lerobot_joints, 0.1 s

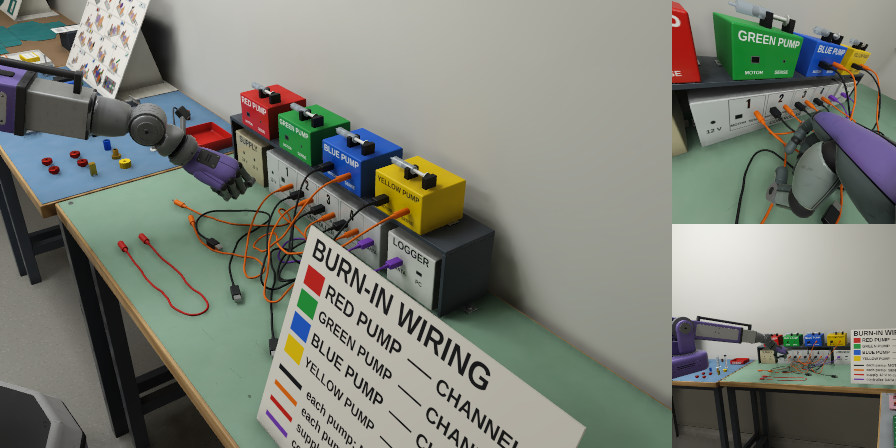R joints 1 74 86 0 -29 35, 744 17 875, 22 34 -91, 88 -48 3, 6, tips 17 30 104, 18 66 105, 6 36 87, -9 31 78, -18 32 70. Torso joints 704. Base. Camera 730 -1240 1530, 15 85 -51, 98 -18 -1
{"j1.pos": 1.2, "j2.pos": 74.2, "j3.pos": 86.3, "j4.pos": -0.1, "j5.pos": -29.4, "j6.pos": 35.5, "grip.pos": 7, "thumb_x.pos": 17.4, "thumb_y.pos": 29.8, "thumb_z.pos": 103.8, "index_x.pos": 17.8, "index_y.pos": 65.5, "index_z.pos": 105.0, "middle_x.pos": 6.3, "middle_y.pos": 36.3, "middle_z.pos": 86.8, "ring_x.pos": -8.7, "ring_y.pos": 31.4, "ring_z.pos": 78.2, "little_x.pos": -18.3, "little_y.pos": 31.9, "little_z.pos": 70.0, "t1.pos": 703.7, "forward.pos": 0.0, "left.pos": 0.0, "turn_left.pos": 0.0}

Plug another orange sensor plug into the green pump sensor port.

{"j1.pos": 4.4, "j2.pos": 73.5, "j3.pos": 72.3, "j4.pos": 17.2, "j5.pos": -31.6, "j6.pos": 10.8, "grip.pos": 6, "thumb_x.pos": 17.0, "thumb_y.pos": 29.7, "thumb_z.pos": 104.5, "index_x.pos": 17.9, "index_y.pos": 65.4, "index_z.pos": 105.1, "middle_x.pos": 5.8, "middle_y.pos": 35.7, "middle_z.pos": 86.1, "ring_x.pos": -8.3, "ring_y.pos": 31.6, "ring_z.pos": 77.8, "little_x.pos": -17.8, "little_y.pos": 31.7, "little_z.pos": 69.7, "t1.pos": 703.7, "forward.pos": 0.1, "left.pos": 0.0, "turn_left.pos": 0.0}
